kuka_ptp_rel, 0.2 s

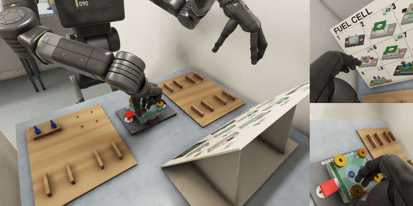R joints 74 12 -78 47 110 -84 -91, 518 -32 62, 0 1 -100, -53 85 1, 28, tips 15 25 124, 24 68 126, 6 68 125, -10 40 66, -21 39 60. L joints 66 23 -37 82 25 -100 44, 619 226 234, 0 -1 -100, -94 -33 0, 96, tips 15 12 123, 21 -106 124, 4 -106 125, -13 -107 122, -28 -105 102. Torso joints 356. Base. Camera 889 -249 446, -63 45 -64, 56 83 3

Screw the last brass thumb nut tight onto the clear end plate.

R: PTP_REL {A1 0.03, A2 -0.16, A3 -0.04, A4 -0.24, A5 0.01, A6 -0.03, A7 -0.06}
R: GRIP(27.5)
L: PTP_REL {A1 -0.02, A2 0.04, A3 0.03, A4 -0.10, A5 0.04, A6 0.10, A7 -0.07}
